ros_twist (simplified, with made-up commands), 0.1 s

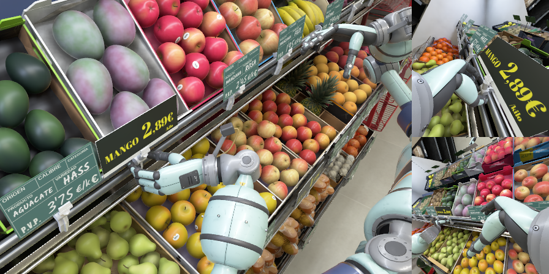R 369 -55 1504, 13 80 -59, 94 10 33, 96, tips 15 -12 123, 21 106 124, 4 106 125, -13 107 122. L 557 390 1378, 98 0 -19, 0 -100 0, 28, tips 14 -23 124, 21 -73 125, 4 -59 127, -12 -57 122. Camera 115 735 1883, 48 -61 -62, -78 -63 1

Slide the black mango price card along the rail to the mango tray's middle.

right_twist: {linear: {x: 0.000, y: 0.000, z: 0.000}, angular: {x: 0.00, y: 0.00, z: 0.00}}
right_gripper: {position: 0.096}
right_thumb: {thumb_x: 0.000, thumb_y: 0.000, thumb_z: 0.000}
right_index: {index_x: 0.000, index_y: 0.000, index_z: 0.000}
right_middle: {middle_x: 0.000, middle_y: 0.000, middle_z: 0.000}
right_ring: {ring_x: 0.000, ring_y: 0.000, ring_z: 0.000}
left_twist: {linear: {x: 0.001, y: -0.108, z: 0.008}, angular: {x: 0.00, y: 0.00, z: 0.00}}
left_gripper: {position: 0.011}
left_thumb: {thumb_x: -0.011, thumb_y: 0.008, thumb_z: 0.016}
left_index: {index_x: 0.000, index_y: 0.000, index_z: 0.000}
left_middle: {middle_x: 0.003, middle_y: 0.012, middle_z: -0.011}
left_ring: {ring_x: 0.000, ring_y: 0.000, ring_z: 0.000}
